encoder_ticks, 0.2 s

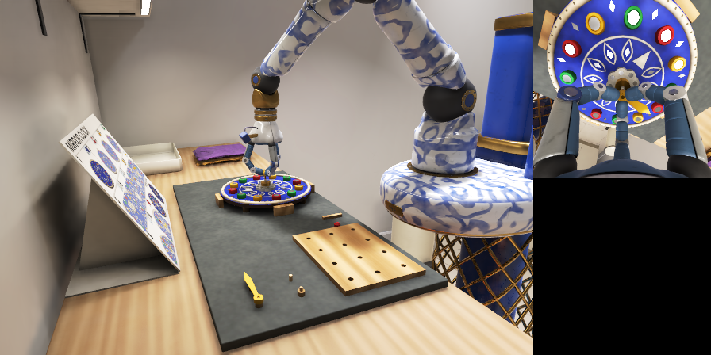R joints -5 38 -46 109 40 48 22, 450 -217 900, 5 2 -100, 10 -99 -1, 9, tips 0 -13 132, 12 7 132, -10 6 132. Torso joints 532. Base. Camera 741 656 1176, -30 -91 -29, -94 33 -4
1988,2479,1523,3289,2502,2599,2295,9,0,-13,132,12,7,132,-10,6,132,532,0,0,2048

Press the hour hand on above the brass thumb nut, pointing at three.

1993,2484,1529,3291,2509,2592,2291,0,0,-7,128,4,2,126,-3,2,126,532,0,0,2048
